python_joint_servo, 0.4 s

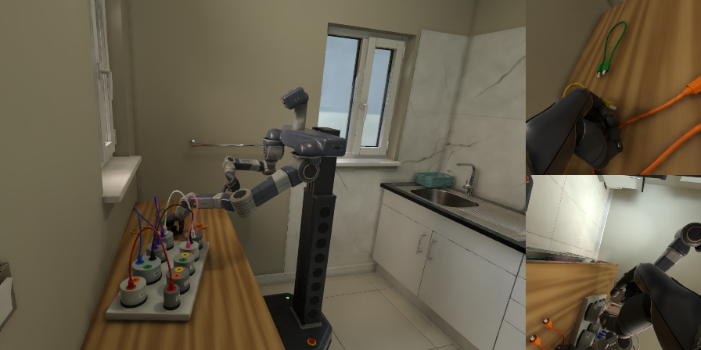R joints 98 57 -97 114 118 -76 -143, 348 -168 981, 60 58 -54, -69 72 0, 19, tips 15 23 124, 15 70 125, 7 44 74, -10 40 66, -21 39 59. L joints 6 65 -86 47 75 -40 -11, 611 -58 820, 0 0 -100, -63 78 0, 0, tips 18 -38 107, 19 -51 108, 6 -43 74, -10 -40 66, -22 -39 59. Torso joints 599. Base. Camera 604 1325 1504, -28 -92 -26, -96 27 6
right.servo_j([1.715, 0.997, -1.691, 1.986, 2.065, -1.323, -2.502])
right.gripper.move(0.019)
right.move_thumb(0.015, 0.023, 0.124)
right.move_index(0.015, 0.070, 0.125)
right.move_middle(0.007, 0.044, 0.074)
right.move_ring(-0.010, 0.040, 0.066)
right.move_little(-0.021, 0.039, 0.059)
left.servo_j([0.097, 1.137, -1.496, 0.827, 1.316, -0.693, -0.198])
left.gripper.move(0.000)
left.move_thumb(0.018, -0.038, 0.107)
left.move_index(0.019, -0.051, 0.108)
left.move_middle(0.006, -0.043, 0.074)
left.move_ring(-0.010, -0.040, 0.066)
left.move_little(-0.022, -0.039, 0.059)
torso.move(0.599)
base.move(0.000, 0.000, 0.000)

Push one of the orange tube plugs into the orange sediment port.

right.servo_j([1.716, 0.996, -1.694, 1.984, 2.064, -1.323, -2.505])
right.gripper.move(0.018)
right.move_thumb(0.015, 0.023, 0.125)
left.servo_j([0.103, 1.153, -1.499, 0.842, 1.325, -0.706, -0.192])
left.move_thumb(0.017, -0.044, 0.106)
left.move_index(0.020, -0.048, 0.107)
left.move_little(-0.021, -0.039, 0.059)
